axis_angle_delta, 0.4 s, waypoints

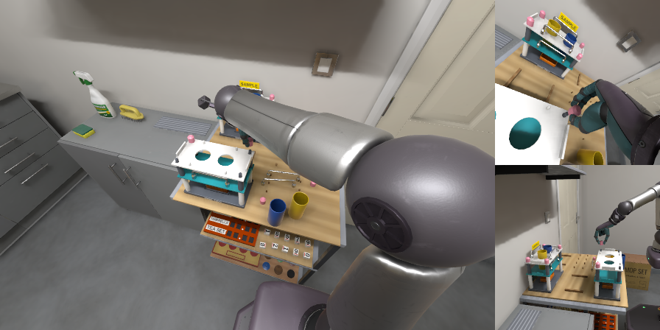R 490 309 1086, 3 -1 -100, 98 -17 3, 14, tips 15 31 124, 24 60 125, 6 61 125, -10 43 56, -22 42 51. Base. Camera 17 177 1516, 64 19 -75, 28 -96 0

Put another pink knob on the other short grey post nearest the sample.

position: 0.1 -0.2 -1.8; gripper: 0.0; thumb: 0.1 1.2 -0.4; index: -0.1 -0.6 -0.2; middle: 0.0 -0.7 -0.3; ring: 0.0 0.0 0.0; little: 0.0 0.0 0.0
base: 0.0 0.1 0.0
